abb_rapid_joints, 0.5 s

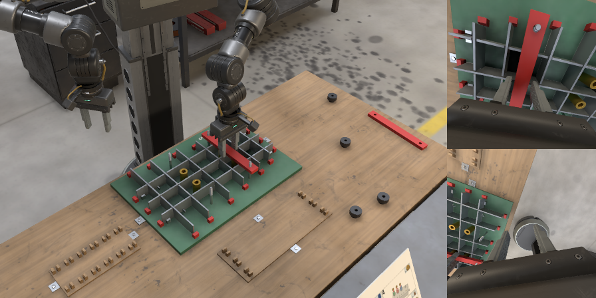R joints 112 57 -121 124 -74 4 -162, 420 -380 204, 0 0 -100, -70 -72 0, 50. L joints 86 -14 -119 53 -65 13 -7, 565 -34 69, 0 0 -100, 21 -98 0, 40. Torso joints 835. Base. Camera 1543 -631 1124, -63 37 -68, 50 86 1
T_ROB_R: MoveAbsJ [112.3,57.1,-120.7,123.9,-73.6,3.6,-161.6], vmax, fine, tool0;
T_ROB_R: g_MoveTo 49.8;
T_ROB_L: MoveAbsJ [86.3,-14.1,-119.0,53.0,-64.9,13.5,-6.9], vmax, fine, tool0;
T_ROB_L: g_MoveTo 39.7;
Set_torso [835.4];
Set_base [0.0,0.0,0.0];

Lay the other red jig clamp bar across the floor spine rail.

T_ROB_R: MoveAbsJ [112.3,57.1,-120.7,123.8,-73.6,3.7,-161.7], vmax, fine, tool0;
T_ROB_L: MoveAbsJ [92.9,-12.0,-114.2,59.4,-69.7,14.9,-4.6], vmax, fine, tool0;
